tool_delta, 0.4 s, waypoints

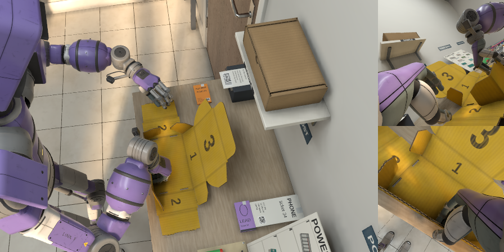R -149 1195 472, -46 89 -8, 87 46 16, 12, tips 15 30 125, 21 57 124, 4 58 123, -13 57 121. L -117 1130 708, 51 72 -47, -52 69 49, 45, tips 15 -17 125, 21 -77 125, 4 -77 125, -12 -77 122. Base. Camera 1214, -1 88 48, 100 2 0

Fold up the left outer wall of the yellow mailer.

R500499509503500499502t500503499i500504501m500504502r500500500 L569537480503489488521t500511500i500490500m500490500r500489500 B500500500
